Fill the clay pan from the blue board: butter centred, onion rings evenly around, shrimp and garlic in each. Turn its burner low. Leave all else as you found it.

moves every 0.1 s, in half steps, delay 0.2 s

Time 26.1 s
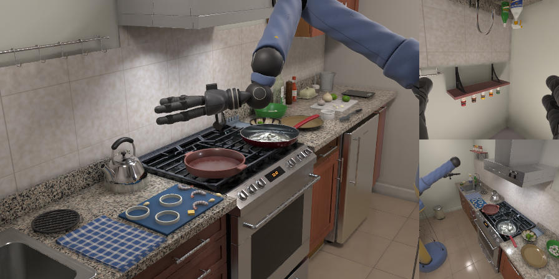C519 R473583561401509495504492400152t500408677i515590678m485590678e580513663

R503534529465514505500e487576532
R506534528465514505500e489582532
R508534529464514505500e495584535
R510532528464514505500e501582530
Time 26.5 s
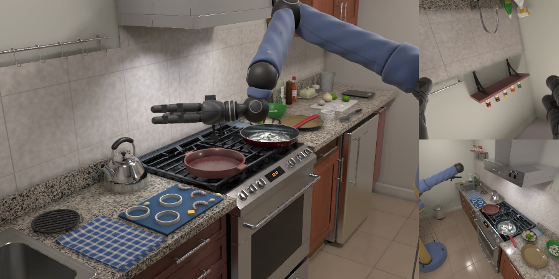C519 R472592569400506504494466406152t500408677i515590678m485590678e576531670

R512532529466514504500e505576526
R514532529466514504500e510566523
R515532528465514505500e514554525
R517530528465512505500e514544523
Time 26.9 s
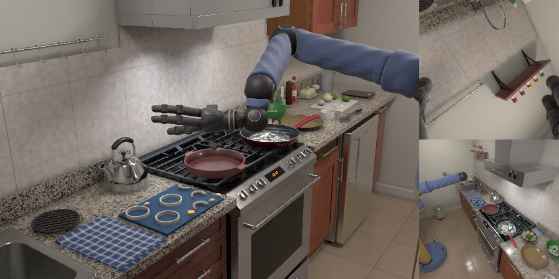C519 R472600578401506513486443419152t500408677i515590678m485590678e576555680

R517530528466512504500e521544523
R516528530466512504500e521538523
R517532533464514503500e525542528
R519528534466514504500e529540525
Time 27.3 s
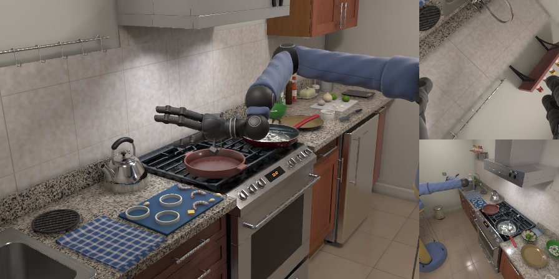C519 R474607586403508522480424438152t500408677i515590678m485590678e580572686

R518528535466514504500e530544523
R518528535464512503500
R518526535464514503500
R520528536467514502500
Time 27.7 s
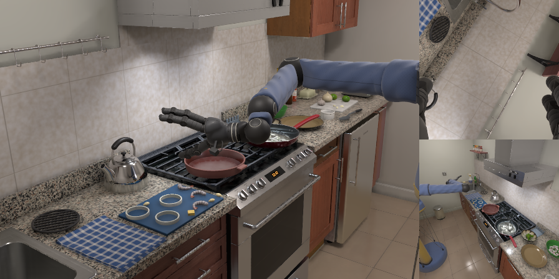C519 R478615594405513529476411462152t500408677i515590678m485590678e586586692

R519526534469512502500
R517524533469512502500
R517520528471512501500
R517520526473512502500
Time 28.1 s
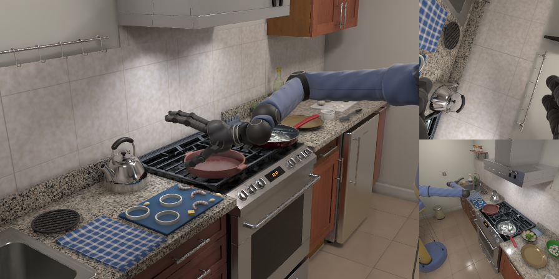C519 R481622603408521534474404489152t500408677i515590678m485590678e595600697

R515518528475512503500
R515516528476512501500
R517518526476512501500
R517520526476512501500
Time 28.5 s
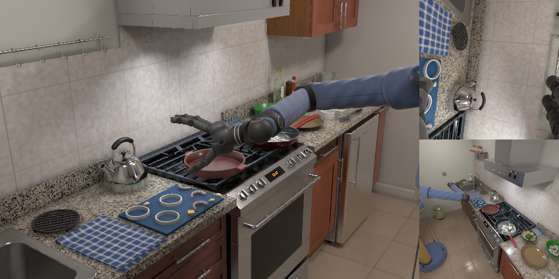C519 R484628609411528537475404512152t500408677i515590678m485590678e602612699

R515516528476512501500
R517520528475512498500
R518520531474514500500
R520522532472516499500
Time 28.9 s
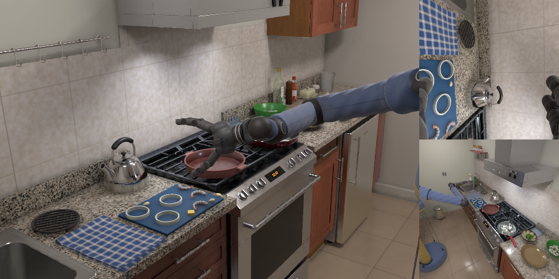C519 R487632615415535538476408532152t500408677i515590678m485590678e610628698

R519522534472518499500
R520526536470520499500
R521524539468520498500
R524526538469520496500e530580454
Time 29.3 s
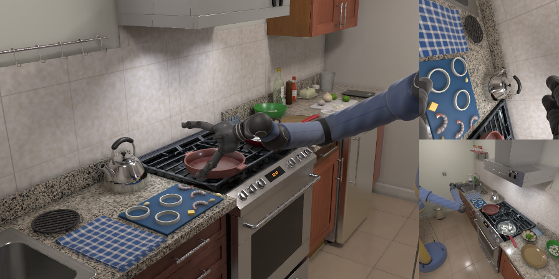C519 R491638622419545538479418553152t500408677i515590678m485590678e619648692

R522528535469522496500
R522524537470524494500
R522524535470522494500
R517516526462532504500
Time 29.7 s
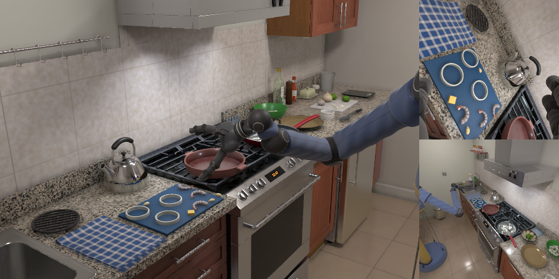C519 R495644631426556536486434574152t500408677i515590678m485590678e625665682

R509508510447550519500
R504498502436564530500
R503496499432566535500
R502496496446552528500
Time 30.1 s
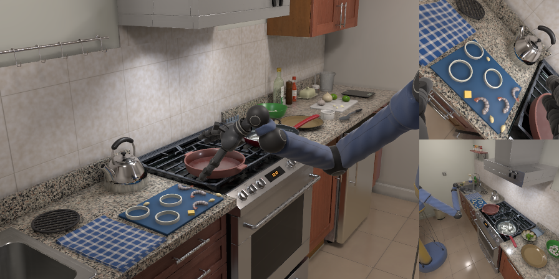C519 R498648636432564534509460591152t500408677i515590678m485590678e626670678

R502496494472526515500
hold
hold
hold
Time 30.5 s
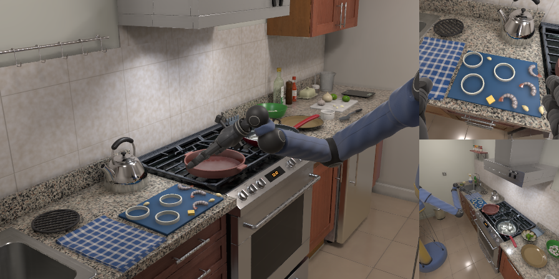C519 R498649637432564535546500589152t500408677i515590678m485590678e624664682

hold
hold
R504494495
R504492495
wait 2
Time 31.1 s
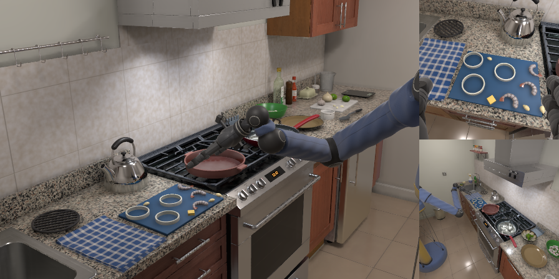C519 R498649637432564535546500589152t500408677i515590678m485590678e624664682

hold
R495516502502490496500t500508500i500492500m500492500
R487534510505480493500t500512500i500488500m500488500e515606400
R487546510507476494500t500511500i500489500m500489500e512612380
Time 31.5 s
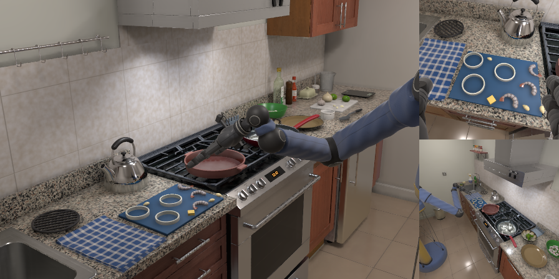C519 R498648637432564535545500589152t500408677i515590678m485590678e624664683

R487542512507478494500t500509499i500490499m500490499e505596375
R490538509507482494500t500507500i500489500m500489500e500588368
R490536509507484494500t500506500i500489500m500489500e497576363
R492534510506484496500t500506500i500488500m500488500e492564361
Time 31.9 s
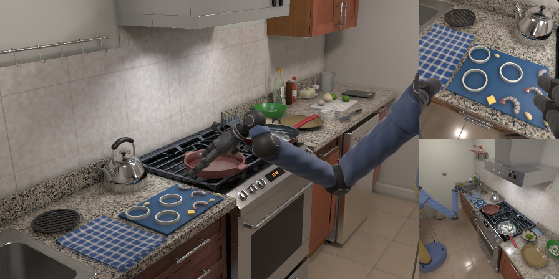C519 R494657639430567524528495596131t500422677i515575678m485575678e626685660

R492532510506484496500t500507500i500489500m500489500e483554355
R490534509506484496500t500507500i500489500m500489500e480544354
R490536509507484494500t500508500i500488500m500488500e474530356
R487540510507480494500t500508500i500488500m500488500
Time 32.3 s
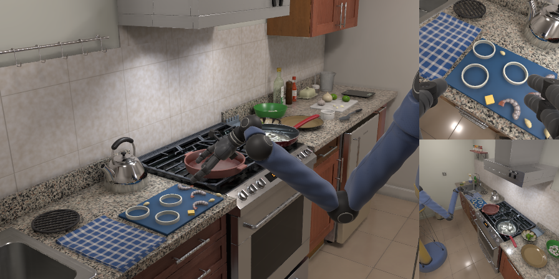C519 R492665641429569517515492598109t500430677i515561678m485561678e624699631

R487544512507478492500t500509500i500488500m500488500
R485548509507476492500t500509500i500488500m500488500
R484546513507476492500t500509500i500488500m500488500
R485546511507474492500t500509500i500488500m500488500
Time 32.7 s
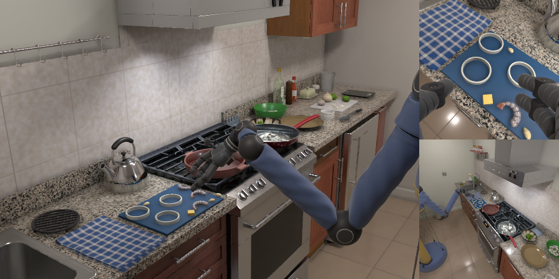C519 R489674644431572508499487599086t500440677i515548678m485548678e618703600

R487546512510472491500t500509500i500488500m500488500
R487544510507472492500t500511500i500488500m500488500
R490544509505476493500t500512500i500488500m500488500
R492546503505480493500t500512500i500494500m500494500
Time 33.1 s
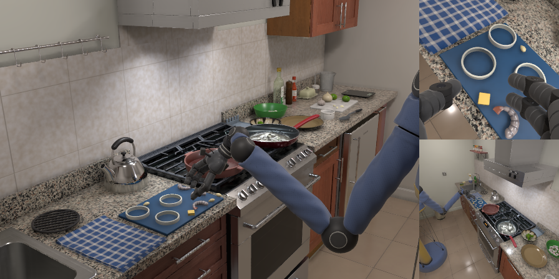C519 R485685647434576498478483596061t500451677i515534678m485534678e610699583

R497544501507482494500t500513500i500495500m500495500
R500522500t500513500
R502504501t500502499
R503496499500500500500t500506498i500494498m500494498
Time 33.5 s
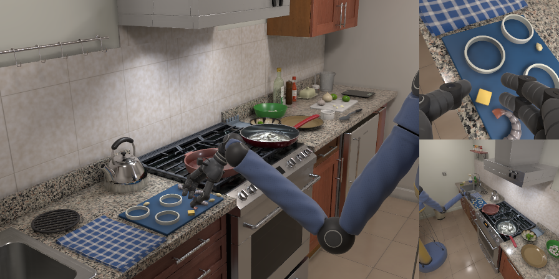C519 R483695648439578491463481591037t500465677i515525678m485525678e605697577

Rt500505500i500500499m500500499
Rt500507499i500497499m500497499
Rt500509498i500495499m500495499
Rt500511496i500492498m500492498
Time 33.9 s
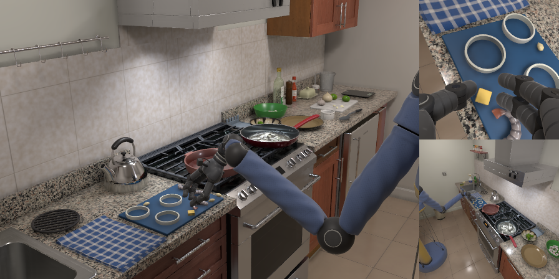C519 R483695648439578491462481591027t500473676i515522677m485522677e605696577

R503496499t500499501i500503501m500503501
R502496501
Ri500507502m500507502
hold
